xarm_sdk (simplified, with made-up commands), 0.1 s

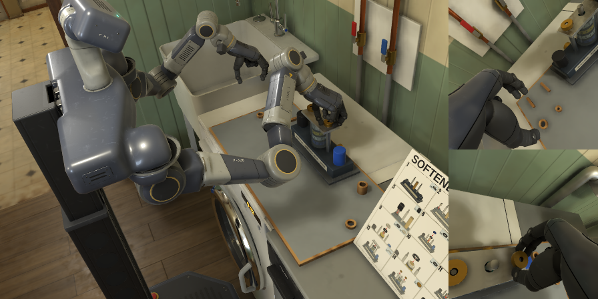R 614 -44 1026, 0 0 -100, 80 -60 -1, 23, tips 14 27 124, 24 66 125, 6 65 125, -10 40 61, -21 40 55. L 505 253 1065, 0 0 -100, -97 26 0, 60, tips 15 -9 124, 24 -84 125, 7 -85 126, -10 -40 66, -21 -40 59. Base. Camera 44 -940 1839, 20 74 -64, 92 -37 -15
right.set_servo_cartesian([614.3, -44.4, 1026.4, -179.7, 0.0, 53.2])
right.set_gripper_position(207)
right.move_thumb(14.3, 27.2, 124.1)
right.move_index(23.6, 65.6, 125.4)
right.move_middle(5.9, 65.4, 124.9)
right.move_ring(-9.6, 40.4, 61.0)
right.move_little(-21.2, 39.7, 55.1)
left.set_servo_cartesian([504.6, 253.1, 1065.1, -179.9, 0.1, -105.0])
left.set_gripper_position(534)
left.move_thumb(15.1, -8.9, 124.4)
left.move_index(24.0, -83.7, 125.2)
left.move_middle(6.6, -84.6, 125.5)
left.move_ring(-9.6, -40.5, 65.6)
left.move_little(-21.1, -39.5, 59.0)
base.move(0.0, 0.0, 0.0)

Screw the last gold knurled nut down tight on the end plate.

right.set_servo_cartesian([615.0, -43.8, 1026.6, -180.0, -0.3, 48.7])
right.set_gripper_position(231)
right.move_thumb(14.3, 26.2, 124.1)
right.move_index(23.6, 68.6, 125.4)
right.move_middle(5.9, 68.4, 124.9)
right.move_ring(-9.7, 40.5, 62.4)
right.move_little(-20.9, 39.1, 56.1)
left.set_servo_cartesian([505.0, 253.6, 1064.8, -179.9, 0.1, -105.0])
left.move_thumb(15.2, -8.6, 124.5)
left.move_index(24.0, -83.6, 125.2)
left.move_middle(6.6, -84.0, 125.6)
left.move_ring(-9.6, -40.6, 65.2)
left.move_little(-21.7, -39.6, 59.0)
